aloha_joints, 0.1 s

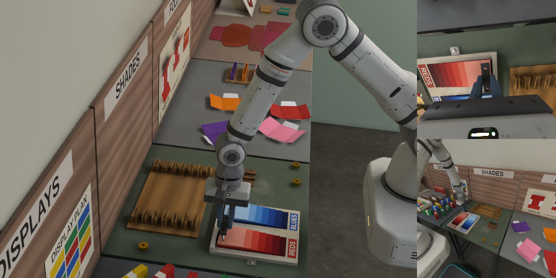R joints -12 43 115 0 22 101, 521 95 66, 0 0 -100, 100 0 0, 17. Torso joints 603. Base. Camera 413 1366 1067, 11 -85 -51, -99 -16 5
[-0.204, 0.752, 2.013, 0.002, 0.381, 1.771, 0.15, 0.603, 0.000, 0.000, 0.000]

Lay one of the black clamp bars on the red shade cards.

[-0.205, 0.766, 2.011, 0.002, 0.368, 1.772, 0.00, 0.603, 0.000, 0.000, 0.000]
